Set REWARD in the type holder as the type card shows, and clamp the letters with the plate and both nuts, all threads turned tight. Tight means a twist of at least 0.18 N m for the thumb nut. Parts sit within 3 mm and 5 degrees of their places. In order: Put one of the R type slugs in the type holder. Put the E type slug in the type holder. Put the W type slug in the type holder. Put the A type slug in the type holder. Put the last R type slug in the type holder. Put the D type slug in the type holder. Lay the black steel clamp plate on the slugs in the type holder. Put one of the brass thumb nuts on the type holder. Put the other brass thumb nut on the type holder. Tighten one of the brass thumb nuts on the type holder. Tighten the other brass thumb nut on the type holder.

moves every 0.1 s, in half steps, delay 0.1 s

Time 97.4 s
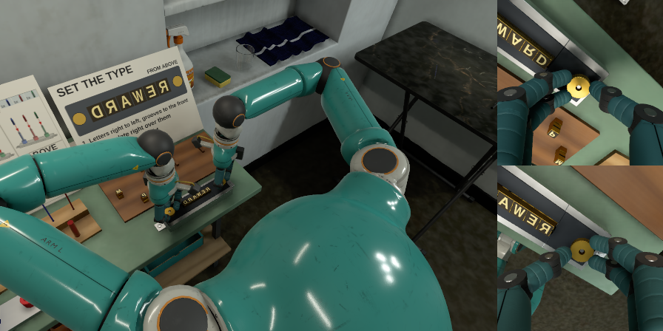C550 R500680388497600497531503595017t500482646i512518647m488516646e563623433 L469681362503600503466504406017t500518646i512483647m488484646e415605310

R497500499497544499500 L498502501503544501500
R498500501500512500500
hold
hold
Rt500503499i500498499m500497499 L500500500t500497499i500502499m500502499
R499496503500496500500t500499500i500499500m500499500 L500498500500494500500t500501500i500501500m500501500
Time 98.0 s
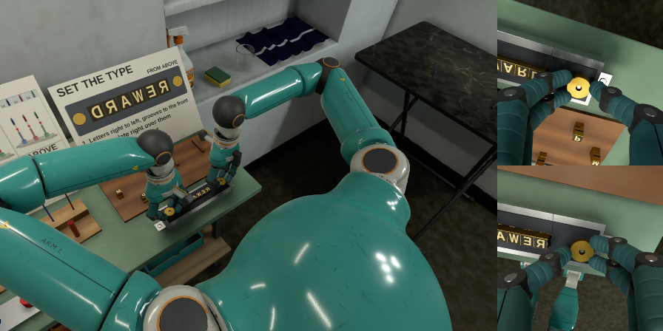C550 R500680388497600498558504581017t500483646i512518647m488516646e563623433 L469681362504600503440505420017t500518646i512483647m488484646e415605309

R499490503500480500500t500498500i500502500m500502500 L498492501500478500500t500502500i500498500m500499500
R499486503501458502500t500497500i500503500m500503500 L500486500497458499500t500503500i500497500m500497500
R500492500502426504500m500503500 L500490500496426497500
R502498499504398503500t500498500e502496499 L502496499496398497500e504488498
R503500501504386503500i500500499 L502500499496386497500
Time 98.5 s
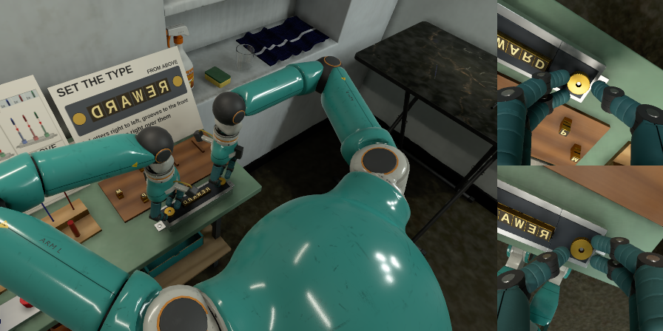C550 R500678388496600497529504596023t500480646i512520647m488518647e563623433 L469679362504600502468503405023t500521646i512481647m488481647e415604309

R503498501504382503500m500501500 L502500499496384497500e505484502
R501500502504382503500i500499500 L501500502498382496500
R500500500504384505500 L501498502498382496500
R500502500504384505500 L500500500496384495500e502490499
R500502500504382503500 L501500502496384495500
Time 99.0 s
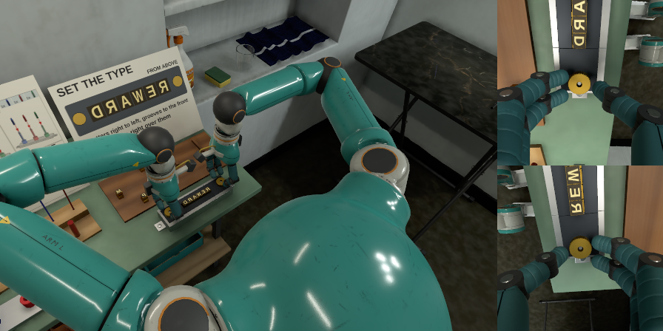C550 R500678388497600497430500572024t500479646i512520647m488520647e563623433 L469679362503600503568500427024t500521646i512480647m488480647e416601309

R500500500504382503500e497498499 L501500502496384495500
R501500502504382503500 L500500500496382495500e505490502
R501500502504384505500 L500500500496382497500
R501500502504384505500 L501500502496382497500e505486502
R500500500504382503500 L501500502496384497500
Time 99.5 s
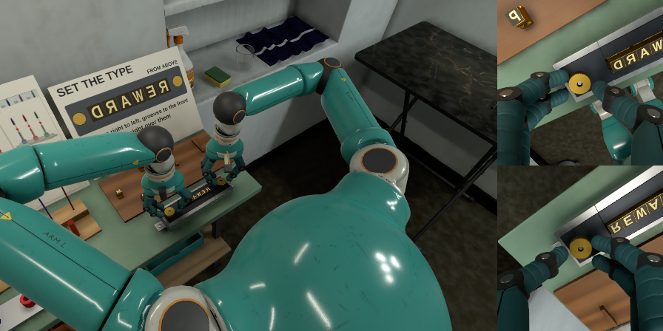C550 R501678388497600498404496472024t500479646i512520647m488520647e563624433 L469679362504600503596496526024t500521646i512480647m488480647e417598310

R498500501504382503500 L499500503496384497500e505486502
R498500501504384503500 L498500501496384495500
R498500501504384505500 L498500501496382495500e507484501
R500500500504382505500 L499500498496382497500
R500500500504382503500e497496499 L500498500496384497500
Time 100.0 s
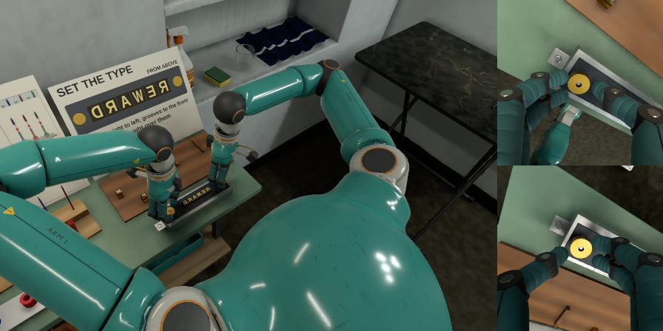C550 R500678388497600497481497402024t500479646i512520647m488520647e563625433 L469679362504600502521497598024t500521646i512480647m488480647e418595310

R499500498504384503500 L500500500496384497500
R497500499504384505500 L498500501496382497500
R500500500504382505500 L497500499496382495500e506486499
R500500500504382503500 L499500498496382495500
R499502498504382503500 L500500500496382497500e507484501
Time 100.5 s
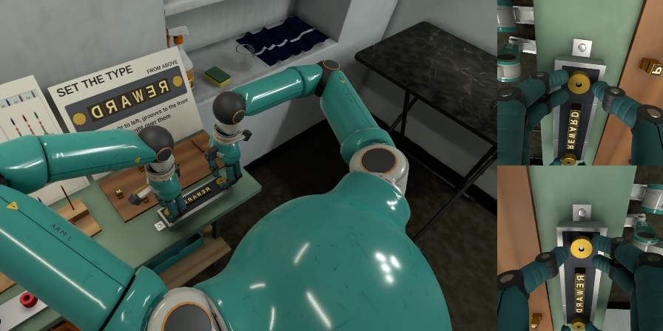C550 R500678388496600497578501437024t500479646i512520647m488520647e563626433 L469679362503600502424501565024t500521646i512480647m488480647e420591310

R499502498504384505500 L499504498496384497500e510482502
R500502500504384505500 L499504498496384495500
R502504499504392503500e500498500 L502504499496392495500
R499504498503432501500 L502502499499432498500
R500500500501474502500 L500500500500474500500
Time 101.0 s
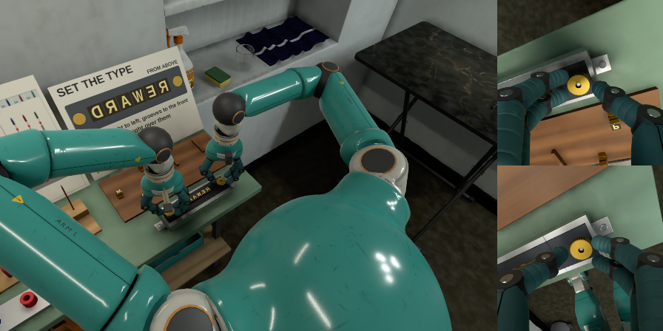C550 R500679388497600497593504537024t500479646i512520647m488520647e563626433 L469680362504600502406504465024t500521646i512480647m488480647e422588311

hold
L500500500
Rt500505500i500496500m500496500 Lt500495500i500505500m500504500
Rt500506500i500495500m500495500 L500500500500502500500t500494500m500505500
R500500500499506498500t500506500i500495500m500495500 L500500500500506500500t500494500i500505500m500505500
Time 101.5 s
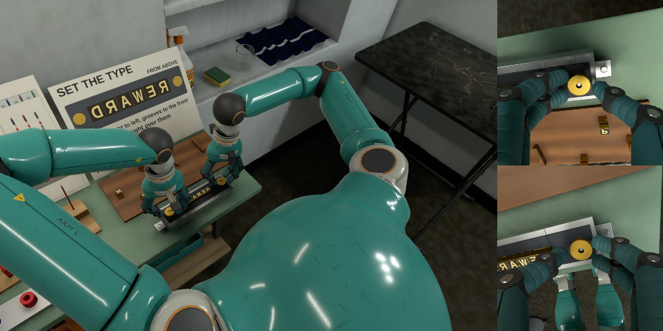C550 R500679388496600497588504548023t500480646i512519647m488520647e563626433 L469680362503600503411504454023t500521646i512481647m488481647e422587311

R500500500499520498500t500506500i500495500m500495500 L500500500500518500500t500499500i500506500m500505500
R498500501499538498500t500506500i500495500m500495500 L500500500501538502500i500501500m500505500
R498500501497570499500t500506500i500497500m500495500 L500502500504572503500t500495498i500503499m500502499e495506498
R500502500496600497500t500507500i500500499m500494500 L500502500504600503500t500491497i500504498m500503499
R501504502496616495500t500507499m500498499 L501502502504614503500t500491497i500505498
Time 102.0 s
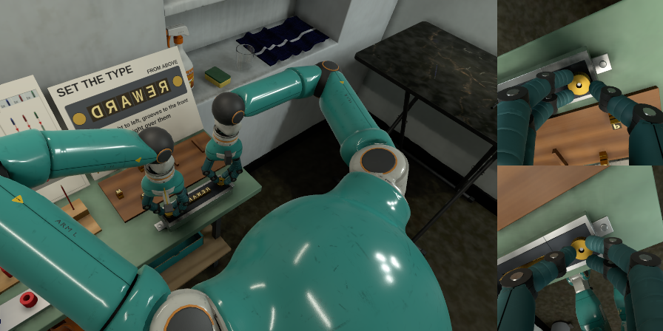C550 R500678388497600497598504519008t500488646i512513647m488514647e563626433 L469680362503600503401504483015t500518646i512485647m488487647e422588311

R500504500496618495500t500506497i500494498m500494497 L501502502502618504500m500503499e492518502
R501504502496618495500t500511494i500489497m500489495 L500504500503618505500
R503504501496618495500t500515491i500485495m500485494e500494500 L500504500504618505500e493512499
R500504500496618495500 L500504500504618503500t500497499i500505498m500503498
R500504500496618495500 L500504500504618503500
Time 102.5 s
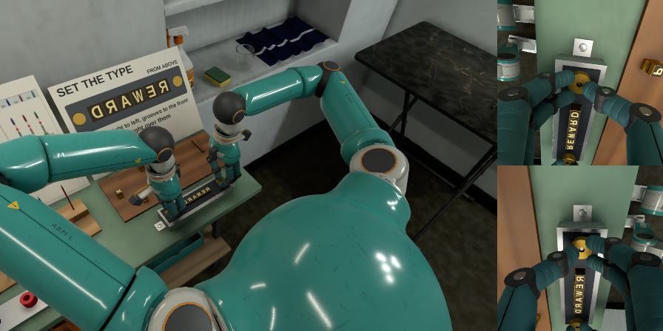C550 R500678389496600497564500423006t500490646i512514647m488514647e563626433 L469679362503600503438500579007t500511644i512486646m488487646e420592310

R500504500496618495500 L498504501504618503500t500495498i500506498m500504498e496512500
R502504499496618495500 L500504500504618505500t500494498m500505498
R502504499496618497500 L500504500504616505500t500493497i500507498m500506498
R500504500496618495500e502496499 L500504500504618503500e495514498
R499504498496616495500 L500504500504618503500t500492496i500508497m500507497
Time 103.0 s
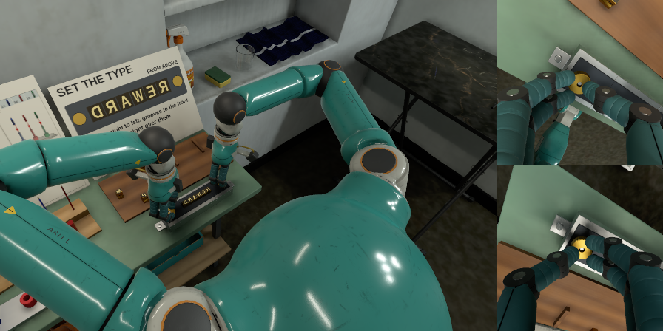C550 R501678389497600498461496408006t500491645i512514647m488514648e564626433 L470679362503600503541496591007t500511644i512487646m488488645e418596310

R499504498496616497500 L501504502504618503500t500491496i500509497
R499504498496618497500 L501504502504618505500e496512502
R500504500495618498500 L500504500506618504500t500489495i500510496m500509497
R498504501494618496500e502496499 L500504500504618503500e496510497
R498504501496618495500 L500504500504616503500t500488494i500511495m500510496
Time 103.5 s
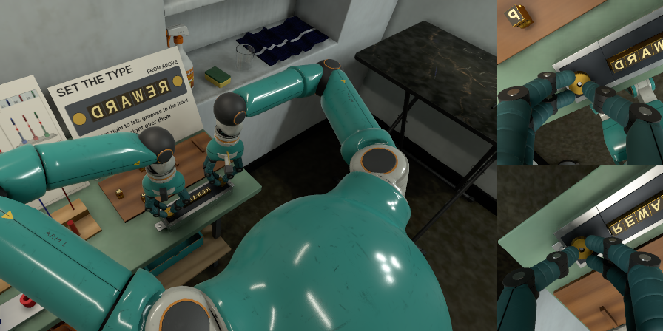C550 R501678388497600498400496492006t500490645i512513647m488514647e564625433 L470679362503600503600497505006t500511644i512487646m488488645e417599310

R498504501496618497500 L500504500504618503500e498510501
R498504501496618497500 L500504500504618503500
R498504501496618495500 L500504500504618503500
R498504501496618495500 L500504500504618503500e498508501
R500504500496616497500 L500504500504618505500
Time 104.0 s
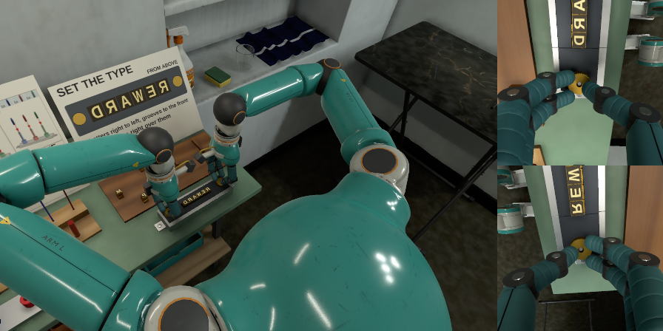C550 R500679388497600497447501585006t500490646i512513647m488513647e563624433 L469679362504600502551500414006t500510644i512487646m488487646e416602309

R500504500496618497500e503494501 L500504500504618505500
R498504501496618495500 L500504500504618503500
R498504501494610496500 L500504500504610503500e497508499
R500504500496570497500 L500504500503570501500
hold
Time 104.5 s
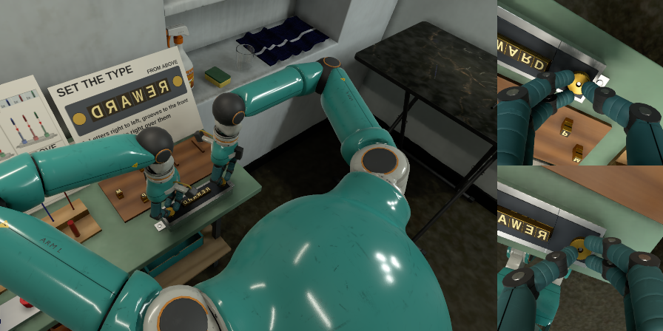C550 R500679388497600497548504587006t500489646i512512647m488513647e563623433 L469679362503600502449504414006t500510643i512486646m488487646e415604309

R499504498500504500500 L502504499500504500500
hold
hold
R500500500498498501500 L502500499t500489495m500511496
R500496500498494501500t500511494i500491496m500491496 L502498499499494498500t500493497i500509497m500508497
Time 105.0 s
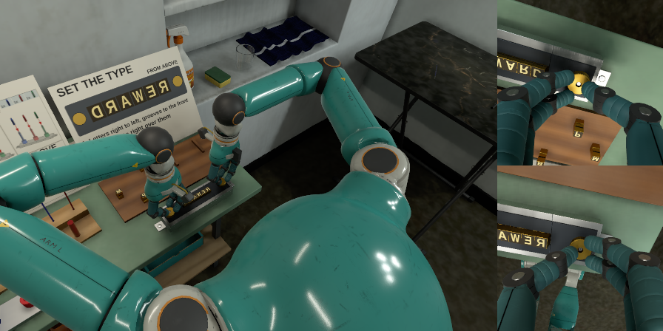C550 R500679388497600498558504581006t500489646i512512647m488513647e563623433 L469679362503600502440504420006t500510643i512486646m488487646e415604309

R499496498501478502500t500501498i500499499m500499499 L502496499499478498500t500502500i500502499m500501499
R499496498501456502500t500494500i500504500m500504500 L501496497499458498500t500507502i500497500m500497500
R499496498502426504500t500492500i500505500m500505500 L501498497499426498500t500508502m500496500e500490496
R502498499504398503500i500505500 L500500500498398496500t500507502i500496501m500496501
R503500501504386503500t500496500i500503500 L501500502496386497500m500498501e503490501
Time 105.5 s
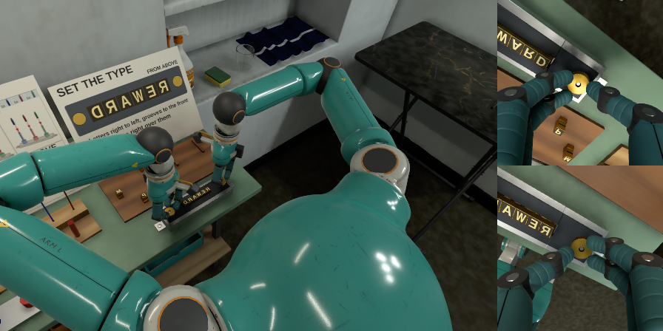C550 R500678388497600497520503598015t500484645i512515647m488516647e563623433 L469679362504600503478503403015t500516645i512484646m488484646e415603309

R500500500504384503500t500499500i500501500m500501500e504500503 L501500502496382497500i500499500
R501502502504384505500 L503500501496382497500
R500500500504382505500 L502500499496384495500e505486502
R500500500504382503500 L500500500496384495500
R501500502504384503500 L501500502496382497500
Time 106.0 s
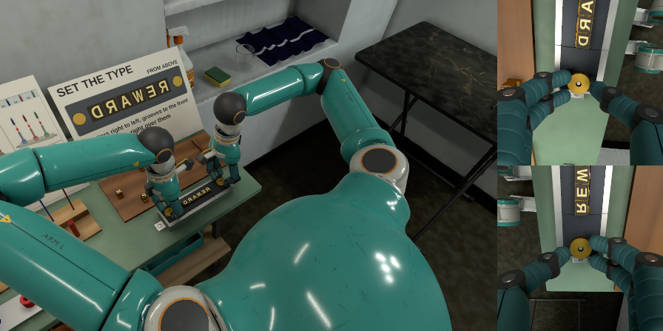C550 R500678388496600498423499563019t500481645i512517647m488517647e563624433 L469679362504600502575499434018t500518645i512483646m488483647e416600310

R501502502504384503500e503500501 L501500502496382497500e504490503
R501500502504384503500 L501500502496382497500
R500500500504382505500 L500500500496384497500e504486500
R500500500504382505500 L498500501498384496500
R501500502504384503500 L498498501498382496500e503488496
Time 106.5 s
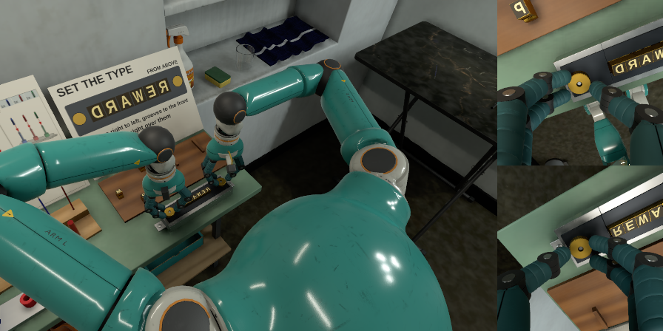C550 R501678388496600497408496461019t500481645i512517647m488517647e563625433 L470679362503600502593496536018t500518645i512483646m488483647e417598310

R498500501504384503500 L498500501496382495500
R498500501504382503500e500498500 L500500500496382495500e508486503
R498500501504382503500 L500500500496384495500
R500500500504384505500 L500500500496384497500e508484503
R499500498504384505500 L498502501496384497500
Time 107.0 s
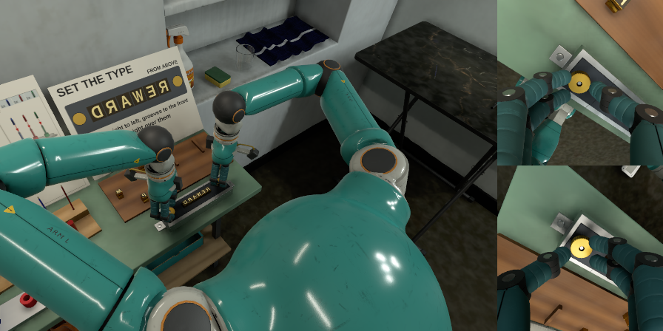C550 R500678389497600497491497400019t500481645i512517647m488517647e563625433 L469679362504600503511497599018t500518645i512483646m488483647e419594310

R498500501504384503500 L500500500496382495500e507484501
R498500501504382503500 L497500499496382495500
R499500498504382505500 L498500501496382497500
R501502497504384505500e500498500 L500500500496384497500e507486501
R500502500504384503500 L501500497496384495500
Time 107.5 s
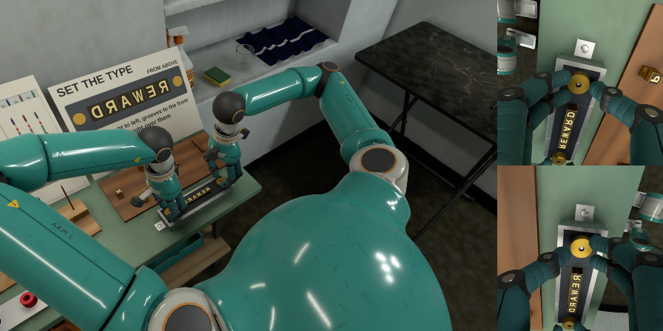C550 R500678388496600497584502445019t500481645i512517647m488517647e563627433 L469679362503600503417501556018t500518645i512483646m488483647e420591310

R500502500504384503500 L501502497496382495500e510482502
R499502498504384503500 L500504500496382497500
R501504497502390504500 L500504500496392497500
R500502500502430504500 L499502498498432496500
L499500498499474498500
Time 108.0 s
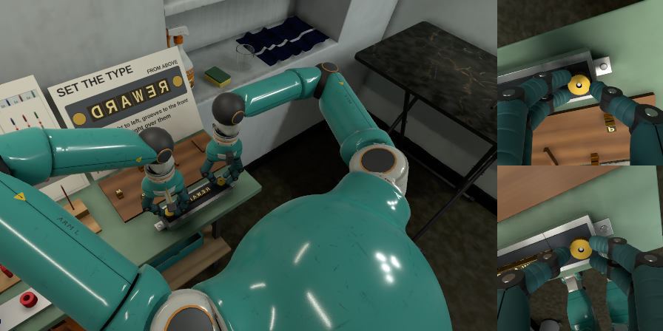C550 R500679388497600497590504543019t500481645i512517647m488517647e563627432 L469680362503600503409504459018t500518645i512483646m488483647e423587311

R500500500500496500500 L500500500
hold
hold
R500500500500502500500t500504500i500496500m500495500 L500500500500502500500t500496500i500504500m500505500
R500500500500506500500t500505500i500495500m500494500 L500500500500506500500t500495500m500506500
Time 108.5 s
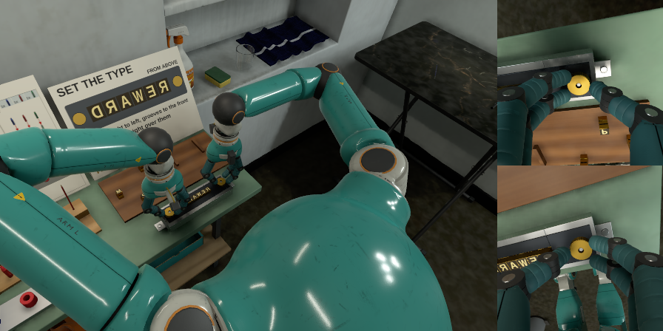C550 R500679388497600497588504547019t500482645i512517647m488517647e563627433 L469680362504600503411504455018t500518645i512483646m488483647e423587311

R500500500500520500500t500505500i500495500 L501500502501520502500t500495500i500505500m500506500e504496503
R500500500499538498500t500505500i500495500m500494500 L500500500501538502500t500499500i500501500m500502499
R498500501499570498500t500505500i500499500m500494500 L500502500503570501500t500494497i500504498m500505497
R498502501496600497500t500505500m500493499e500494500 L498502501504600503500m500504498
R498502501496614497500t500505500i500501500m500498499 L501502502504616505500t500493498i500504499m500505499e494514501
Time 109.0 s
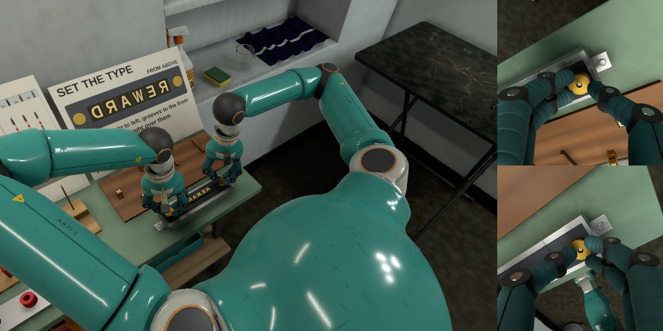C550 R500679388497600498600503509006t500489646i512512647m488512648e563627433 L469680362504600503400504493012t500516645i512486646m488487646e422587311

R499502503496618495500t500501499i500498499m500495498 L501502502504620505500m500506499
R499504503496620495500t500506497i500494498m500491496 L500504500502618504500t500495499i500505499m500506498
R501504502496618495500t500512494i500489496m500486494 L498504501502616504500t500495498i500506498e495514503
R501504502496618497500t500516492i500486494m500483493 L498504501504618505500m500506498
R501504502496618497500 L498504501504618505500t500494497i500507497m500507497
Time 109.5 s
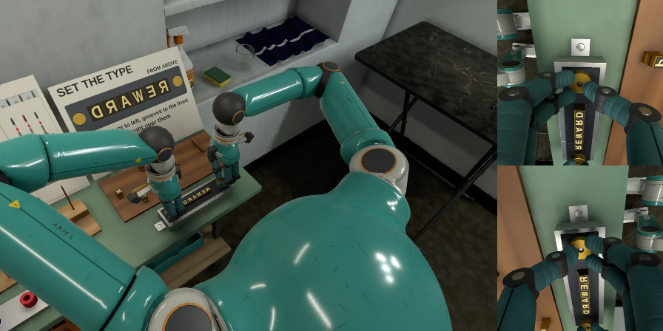C550 R500679388497600497554499416006t500490645i512513647m488513648e563627433 L470679362504600502448500585007t500511644i512487646m488488647e420591311

R501504502496618495500e502496499 L498504501504618503500t500493497e492516497
R501504502496618495500 L498504501504618503500
R501504502496618495500 L499504503504616505500t500491496i500508497m500508497
R500504500496618495500 L499504503504616505500e496512502
R500504500496618495500 L499504503504618505500t500489495i500510496m500510496
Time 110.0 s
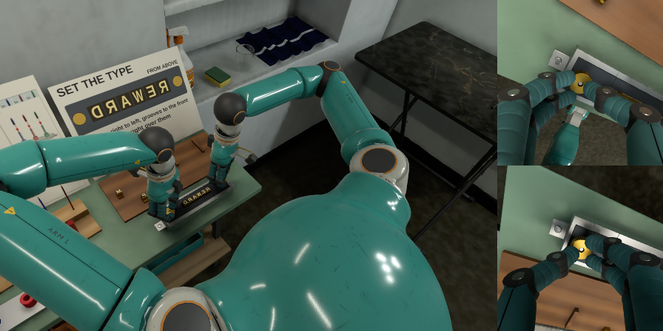C550 R501679388497600498450496414006t500490645i512513647m488513648e564626433 L470679362503600502551497586007t500512644i512487646m488489646e418596310

R500504500496616495500 L501504502505618502500e494512496
R500504500495616498500e502496499 L501504502505618502500t500487494i500511496m500511496
R500504500495618498500 L501504502504618503500
R500504500496618495500 L503504501504618503500
R500504500496618495500 L503504501504618503500e496512500
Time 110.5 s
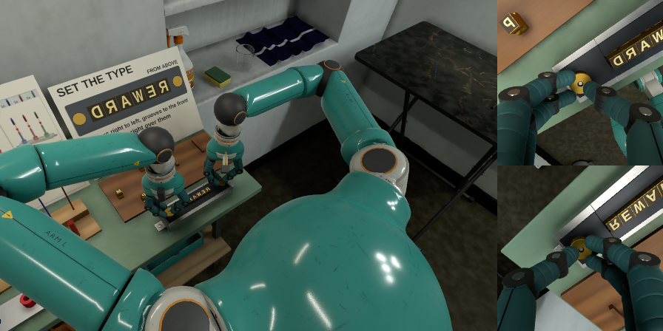C550 R501679388496600497400496504006t500490645i512513647m488513648e564625433 L469679362503600502600497494007t500512644i512487646m488489646e417598310

R500504500496618497500 L502504499505618502500
R500504500495618498500e503496501 L502504499504618503500e495510498
R500504500494618496500 L502506499504618503500
R500504500496618495500 L502506499504618503500e498508501
R500504500496618495500 L502506499504618503500
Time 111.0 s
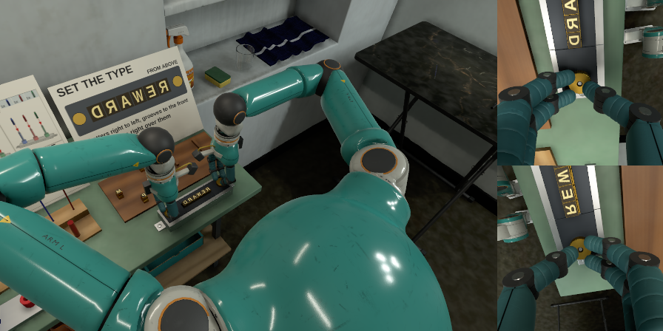C550 R500679388496600497458501591006t500489646i512512647m488512648e563625433 L469679362503600503541501409006t500511644i512487647m488488647e416601310

R500504500496618495500 L500506500504618503500
R500504500496618495500 L500506500504618503500e497510499
R499504498496608497500 L500506500504610503500
R499504498497568499500 L501506497501570502500
R499504498497526499500 L501506497500526500500
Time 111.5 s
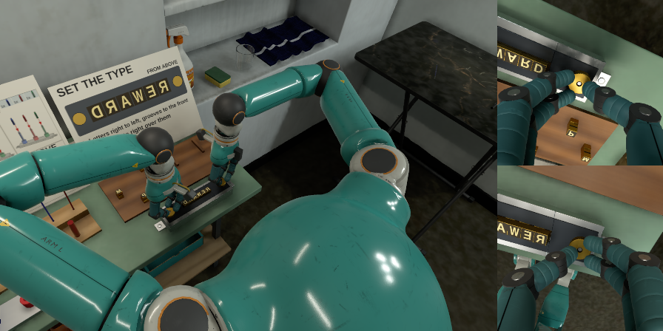C550 R500679388497600498555503583006t500489646i512512646m488511647e563625433 L469680362503600503444504418006t500511644i512486647m488488647e415603309

hold
hold
R499500498i500488495 L501502497
R499496498499494503500t500511494i500492496m500490495e502490499 L501498497499494498500t500493497i500509496m500509496
R499496498501478502500t500501498i500499499m500499498 L501498497499478498500t500501500i500502498m500501498
R499496498501458502500t500494499i500505500m500505499 L501498497499456498500t500507501i500497499m500496499
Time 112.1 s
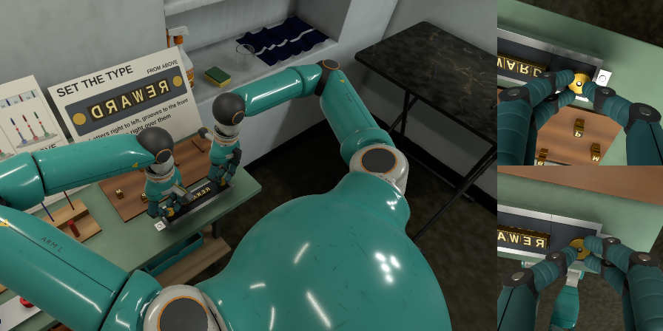C550 R500679388497600497558504581006t500489646i512512646m488511647e563625433 L469679362503600503440504420006t500511644i512486647m488488647e415603309

R499496498502426504500t500493500i500506501m500506500 L501498497496424497500t500508502i500497500m500495500e502490499
R500498500502398504500m500506500 L502498499496398497500i500496500m500495500
R503500501504384503500i500503500m500503500 L503498501496386497500t500503501i500498501
R503500501504382503500i500501500 L502500499496384497500i500499500m500499500e503492501
R502500499504384505500 L500500500498382496500
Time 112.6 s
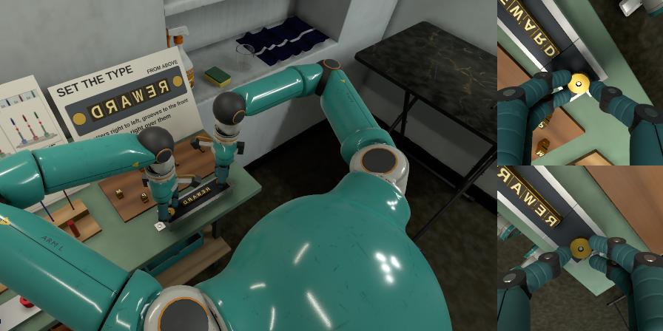C550 R500678388497600497489502599018t500482645i512517647m488517647e563625433 L469679362503600502509502400018t500518646i512483646m488483646e416602310

R500500500504384505500e503498501 L501500502498382496500e504486500
R501500502504382503500 L501500502496384495500
R501500502504382503500 L501500502496382495500e505486502
R500502500504384503500 L500502500496382495500
R500500500504384505500 L500500500496384497500
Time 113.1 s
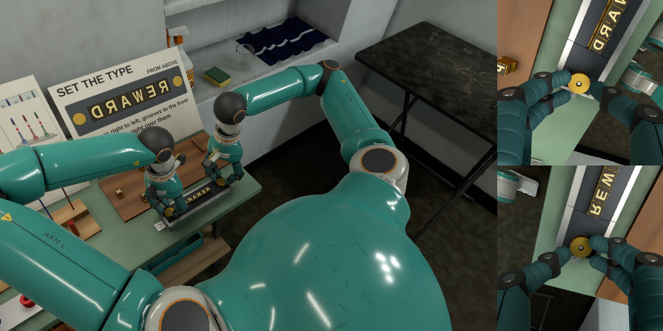C550 R501678388497600497407498537018t500482645i512517647m488517647e563625433 L470679362504600502593498462018t500518646i512483646m488483646e417599310

R500500500504382505500e503498501 L501500502496384497500e506484504
R501500502504382503500 L501500502496382497500
R499500503504382503500 L498500501496382497500
R498502501504384503500 L498500501496382495500e504488500
R498500501504384505500 L498500501497384495500
